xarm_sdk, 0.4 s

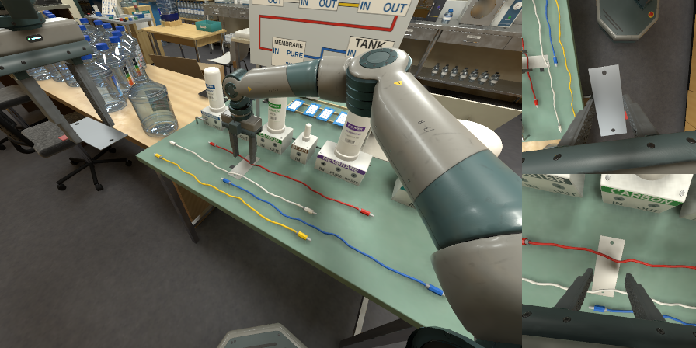R 705 -22 853, -1 0 -100, -63 -78 1, 63. L 523 282 1117, 0 0 -100, -80 60 0, 55. Base. Camera 137 -8 1335, 70 -9 -71, -13 -99 0
right.set_servo_cartesian([705.3, -21.5, 853.4, 179.6, 0.2, -38.8])
right.set_gripper_position(421)
left.set_servo_cartesian([522.5, 282.2, 1116.7, 180.0, -0.4, -127.0])
left.set_gripper_position(365)
base.move(0.0, 0.0, 0.0)

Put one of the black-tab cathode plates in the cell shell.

right.set_servo_cartesian([709.4, -19.1, 846.4, 180.2, -0.1, -40.6])
left.set_servo_cartesian([522.3, 281.4, 1117.2, 179.9, -0.3, -127.1])
left.set_gripper_position(289)
